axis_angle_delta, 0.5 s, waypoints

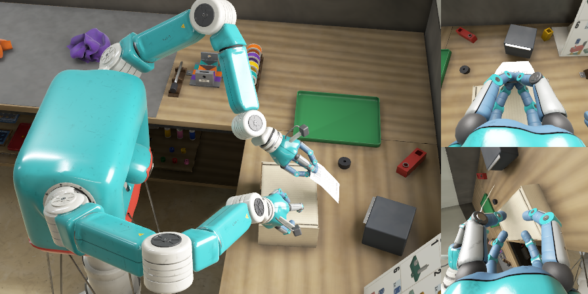R 523 -78 171, 46 59 -67, -85 7 -53, 39, tips 0 -27 123, 27 0 123, 0 26 123, -26 0 123. L 579 57 190, 79 -5 -61, 38 -74 55, 0, tips 0 7 122, 5 0 123, 0 -7 122, -6 0 123. Base. Camera 487 -1188 1454, -8 72 -69, 99 11 -1

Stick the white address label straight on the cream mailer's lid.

right position: 0.0 0.0 0.0; rotation: -0.18 0.69 -0.70 0.2; gripper: 4.0; thumb: 0.0 0.0 0.0; index: 0.0 0.0 0.0; middle: 0.0 0.1 0.0; ring: 0.0 0.0 0.0
left position: -6.2 1.0 -0.7; rotation: 0.01 0.08 1.00 5.2; gripper: 0.0; thumb: 0.0 -1.1 -0.7; index: -2.1 -0.1 -1.4; middle: 0.2 1.8 -1.2; ring: 1.8 -0.1 -1.1
base: 0.0 0.0 0.0
